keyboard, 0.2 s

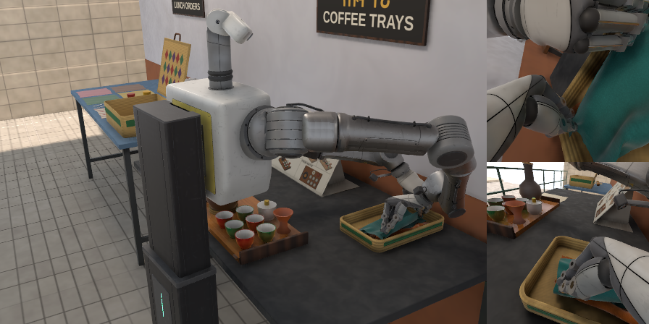R 431 777 1376, -41 89 -21, -46 -1 89, 0, tips 18 45 135, 26 52 135, 6 51 136, -11 51 132. L 582 776 1488, 36 91 18, -45 0 89, 0, tips 17 -44 136, 25 -54 136, 7 -52 136, -11 -51 131. Base. Camera 828, -1 36 93, 100 4 0

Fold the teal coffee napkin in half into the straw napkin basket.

R> a1 r1 w2
